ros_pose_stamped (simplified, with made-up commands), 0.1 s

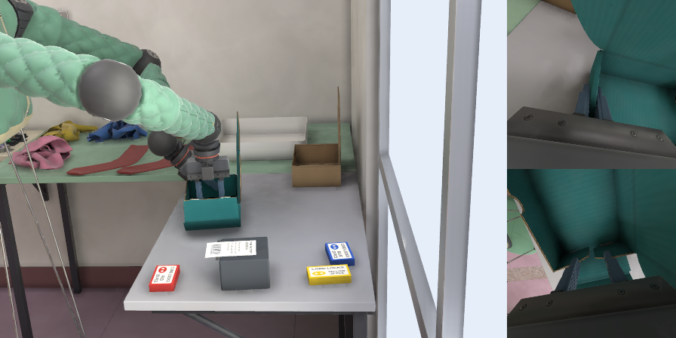R 674 -57 77, 2 -1 -100, 100 5 2, 45. L 667 161 44, 70 5 -71, 7 -100 0, 9. Base. Camera 861 -1735 736, -4 95 -32, 100 2 -5
right_pose: {position: {x: 0.6742, y: -0.0571, z: 0.0767}, orientation: {x: 0.688, y: 0.726, z: 0.004, w: 0.009}}
right_gripper: {position: 0.0450}
left_pose: {position: {x: 0.6669, y: 0.1611, z: 0.0436}, orientation: {x: -0.924, y: -0.032, z: -0.382, w: 0.011}}
left_gripper: {position: 0.0092}
base: {forward: 0.0000, left: 0.0000, turn_left: 0.000}

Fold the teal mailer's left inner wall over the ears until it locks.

right_pose: {position: {x: 0.6730, y: -0.0585, z: 0.0848}, orientation: {x: 0.690, y: 0.724, z: 0.001, w: 0.002}}
right_gripper: {position: 0.0481}
left_pose: {position: {x: 0.6683, y: 0.1627, z: 0.0441}, orientation: {x: -0.924, y: -0.032, z: -0.381, w: 0.012}}
left_gripper: {position: 0.0082}
